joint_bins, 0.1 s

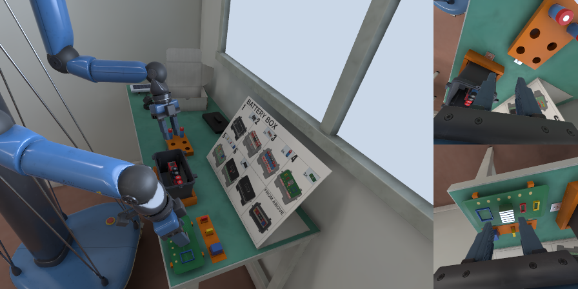R joints 14 -3 88 13 -67 -35, 480 -273 68, 35 11 -93, -31 95 0, 44. L joints -10 -9 104 14 -79 -40, 424 102 120, 23 -27 -93, 76 65 0, 36. Torso joints 789. Base. Camera 505 -624 621, 10 80 -60, 99 -6 8

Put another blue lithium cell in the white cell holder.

128 128 128 128 128 128 118 141 123 131 128 130 127 97 128 128 128 128
